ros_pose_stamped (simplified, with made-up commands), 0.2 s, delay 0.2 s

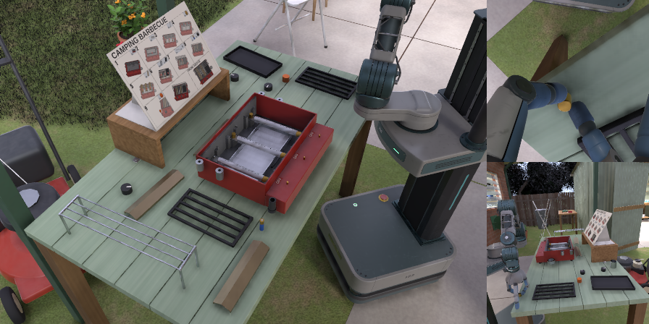R -6 -358 33, 0 0 -100, 80 -60 0, 10, tips 0 -15 157, 110 0 148, 0 14 157, -110 0 149. Base. Camera 951 957 1167, -19 -67 -72, -96 28 -1
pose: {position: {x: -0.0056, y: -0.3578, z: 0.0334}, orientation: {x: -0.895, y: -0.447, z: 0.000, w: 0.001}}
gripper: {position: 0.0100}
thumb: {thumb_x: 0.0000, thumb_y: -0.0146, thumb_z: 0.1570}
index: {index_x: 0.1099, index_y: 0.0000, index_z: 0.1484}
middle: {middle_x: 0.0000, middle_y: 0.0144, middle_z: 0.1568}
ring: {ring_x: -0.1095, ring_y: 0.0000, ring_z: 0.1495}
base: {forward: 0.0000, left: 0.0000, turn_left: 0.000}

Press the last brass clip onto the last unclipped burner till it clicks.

pose: {position: {x: 0.0418, y: -0.3784, z: 0.0894}, orientation: {x: -0.857, y: -0.515, z: -0.001, w: 0.002}}
gripper: {position: 0.0000}
thumb: {thumb_x: 0.0000, thumb_y: -0.0100, thumb_z: 0.1550}
index: {index_x: 0.1029, index_y: 0.0000, index_z: 0.1529}
middle: {middle_x: 0.0000, middle_y: 0.0068, middle_z: 0.1531}
ring: {ring_x: -0.1048, ring_y: 0.0000, ring_z: 0.1527}
